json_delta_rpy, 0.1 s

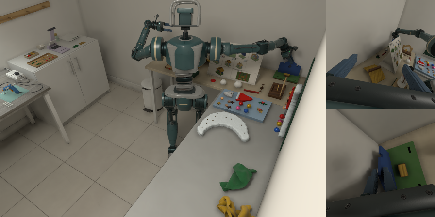R 303 -848 135, 1 -57 -82, -87 40 -28, 15. L 470 166 353, 7 -98 -18, -100 -7 -1, 110. Base. Camera -1584 -139 1148, 75 16 -64, 16 -99 -6

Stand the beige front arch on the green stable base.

{"right": {"position": {"x": -0.5, "y": 0.2, "z": 7.9}}}
